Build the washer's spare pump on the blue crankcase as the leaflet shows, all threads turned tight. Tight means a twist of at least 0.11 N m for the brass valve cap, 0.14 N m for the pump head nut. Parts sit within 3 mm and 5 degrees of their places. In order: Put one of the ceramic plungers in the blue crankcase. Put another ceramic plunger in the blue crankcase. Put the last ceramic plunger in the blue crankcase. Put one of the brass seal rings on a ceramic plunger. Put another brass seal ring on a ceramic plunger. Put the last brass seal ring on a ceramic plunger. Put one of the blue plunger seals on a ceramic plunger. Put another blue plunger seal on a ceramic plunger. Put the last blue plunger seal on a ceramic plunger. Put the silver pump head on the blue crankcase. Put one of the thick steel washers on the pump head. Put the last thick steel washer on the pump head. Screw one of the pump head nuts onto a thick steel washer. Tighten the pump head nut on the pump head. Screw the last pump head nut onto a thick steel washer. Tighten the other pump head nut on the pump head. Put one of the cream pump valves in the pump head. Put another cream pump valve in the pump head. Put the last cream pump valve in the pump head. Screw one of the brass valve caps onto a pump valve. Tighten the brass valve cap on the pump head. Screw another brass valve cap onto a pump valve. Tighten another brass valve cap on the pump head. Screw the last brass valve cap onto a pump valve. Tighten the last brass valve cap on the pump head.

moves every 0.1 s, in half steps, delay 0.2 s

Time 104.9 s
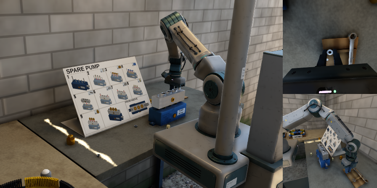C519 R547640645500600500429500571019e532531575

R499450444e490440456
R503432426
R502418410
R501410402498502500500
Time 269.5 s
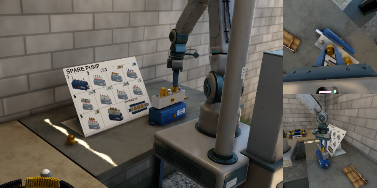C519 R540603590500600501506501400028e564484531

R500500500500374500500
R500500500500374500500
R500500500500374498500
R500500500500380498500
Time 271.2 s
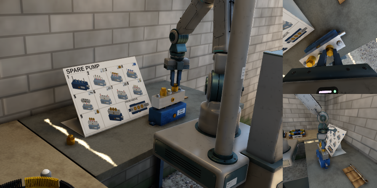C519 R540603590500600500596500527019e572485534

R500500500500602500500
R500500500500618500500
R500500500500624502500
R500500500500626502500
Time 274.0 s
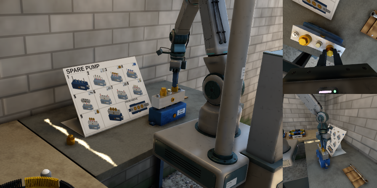C519 R540603590499600500531501595019e553485528

R502498500502566500500
R502498500502596500500
R500498500502608500500
R500498500500600500500
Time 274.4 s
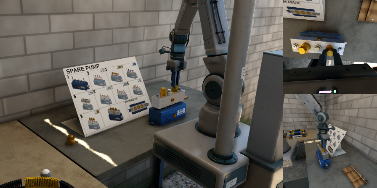C519 R540603590499600500565500576019e551485527

R500498500500566500500
R500498500502530500500
hold
hold
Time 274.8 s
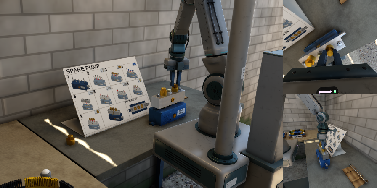C519 R540603590500600500596500528019e548485526

R500498500500500500500
hold
R500498500500500500510
R500498500500500500509
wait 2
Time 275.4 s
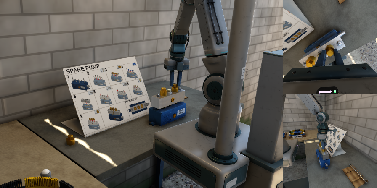C519 R540603590500600500596500527029e548485526

R500500500500486500500
R500500500500450500500
R502500500500412500500
R502500500500388498500
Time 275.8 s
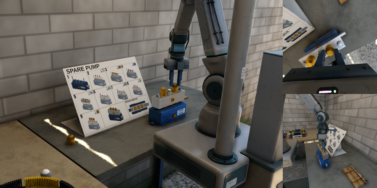C519 R540603590500600500594500533028e548485526

R500500500500380498500
R500500500500376500500
R500500500498374500500
R502500500498374500500
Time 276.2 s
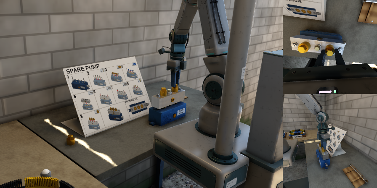C519 R540603590500600501546499589028e551485527

R500500500500374500500
R500500500500374500500
R500500500500374498500
R500500500500376498500
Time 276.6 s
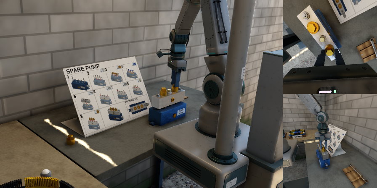C519 R540603590499600500462499592028e555484528

R500500500500376500500
R500500500498374500500
R500500500498374500500
R500500500500374500500
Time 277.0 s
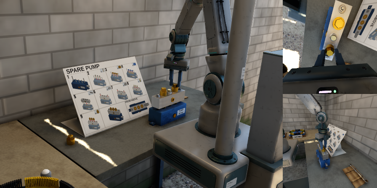C519 R540603590500600501405499531028e558484529

R500500500500376500500
R500500500500374500500
R500500500500374498500
R500500500500374500500
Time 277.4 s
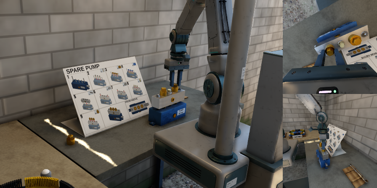C519 R540603590500600500414500448028e560484530

R500500498500376500500
R500500500500376500500
R500500500500374500500
R500500500500374500500
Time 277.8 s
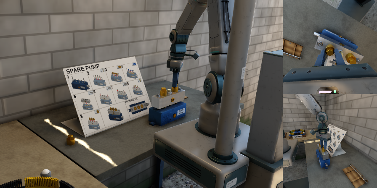C519 R540603590500600500484500401028e563484531

R500500500500374500500
R500500500500374500500
R500500500500374500500
R500500500500376500500e524502509
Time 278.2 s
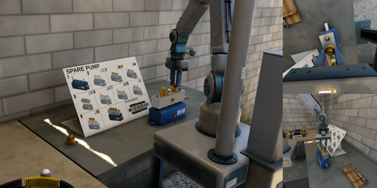C519 R540603590500600500565500424028e566484532

R500500500500380500500
R502500500502390500500
R500500500502414500500
R500500500500452500500
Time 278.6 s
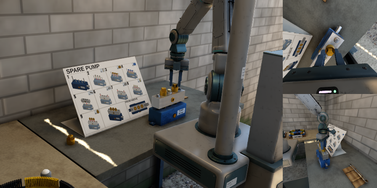C519 R540603590500600500600500498028e570485534

hold
hold
hold
R500500498500502500481
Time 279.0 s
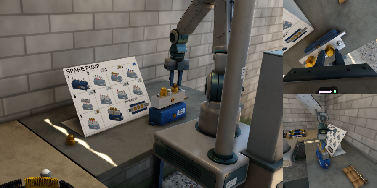C519 R540603590500600500596500527028e572485534

R500500500
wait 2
R500500500500502500500
R500500500500532500500
R500500500500572500500
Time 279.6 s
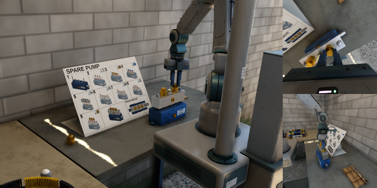C519 R540603590500600500596500527019e572485534

R500500500500604500500
R500500500500620500500
R500500500500626500500
R500500500500628500500
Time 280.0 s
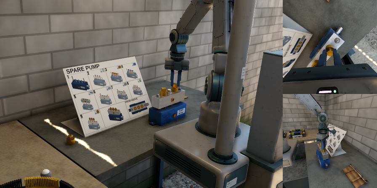C519 R540603590500600500599500486019e570485533

R500500500500628500500
R498500500500628500500
R498500500500628500500
R498500500500628500500
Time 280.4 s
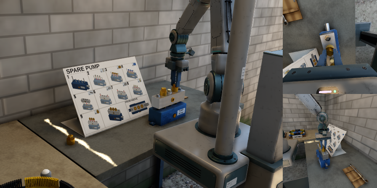C519 R540603590500600500553500415019e566484532

R498500500500628500500
R498500500502628500500
R498500502502630500500
R500500502502628500500
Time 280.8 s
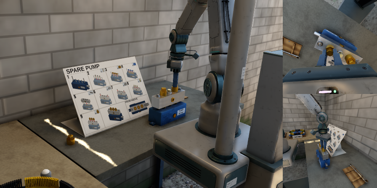C519 R540603590500600500468500405019e563484531

R500500502502628500500
R500500502502628500500
R500500502502630500500
R500500502502628500500
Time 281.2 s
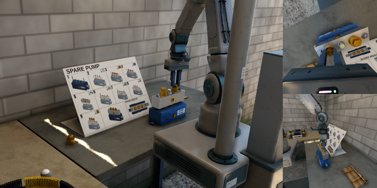C519 R540603590500600500407500464019e560484530

R500500502502628500500
R500500502502628500500
R500500502502628500500
R500500502502628500500
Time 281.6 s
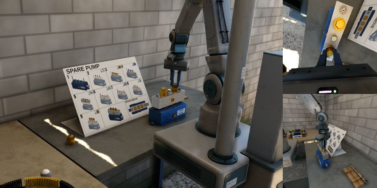C519 R540603590500600500413500549019e557484529

R500500502502628500500e490500494
R500498502502628500500
R500498502502624500500
R500498502502616500500
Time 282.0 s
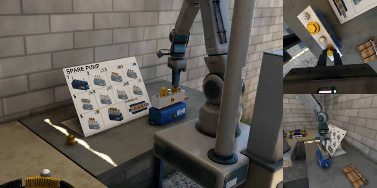C519 R540604590500600500483500599019e554485528

R500498500502596500500
R500498500502576500500
R500498500502560500500
R500498500502554500500
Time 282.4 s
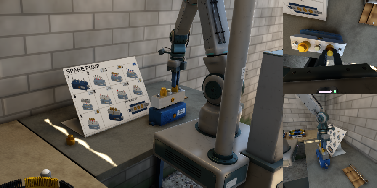C519 R540604590499600500558501582019e551485528

R500498500502550498500
R500498500502550500500
R500498500500550500500
R500498500500548500500
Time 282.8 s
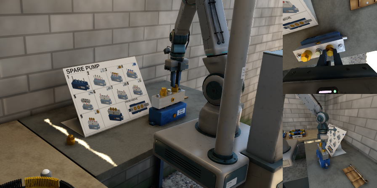C519 R540604590499600500585500553019e549485527

R500498500500534500500
hold
R500498500500506500500
hold
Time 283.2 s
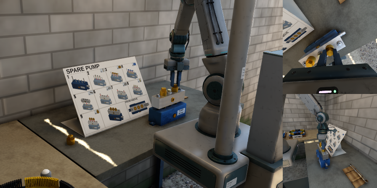C519 R540604590500600500597500526019e547485526

hold
R500500500500500500500
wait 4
R500500500500516500500e486502495
R500500500500532500500e459508490
R500500500500542500500e433516483
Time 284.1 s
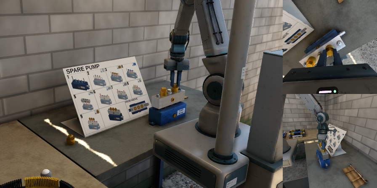C519 R540604590500600500597500525019e547485526

R500498500500542500500e423522482
R500498500502530500500
hold
hold
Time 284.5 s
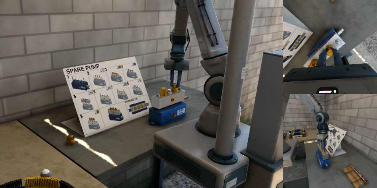C519 R540604590499600500600501504021e537488524

R500498500498502500510
R500498500500502500509
hold
hold
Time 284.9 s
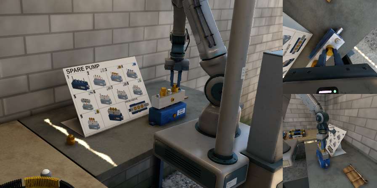C519 R540604590499600500600501498021e535489523

hold
hold
R498482498e489500486
R492462494e483498469
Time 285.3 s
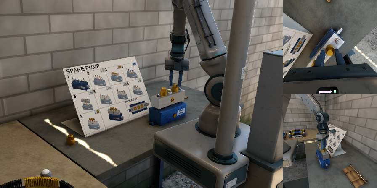C519 R540604590499600501600501497030e535489523

R467454478500498500500e467500445
R440462459500492500500e455508428
R411482440500474498500e436520415
R393502427500454498500e428530409
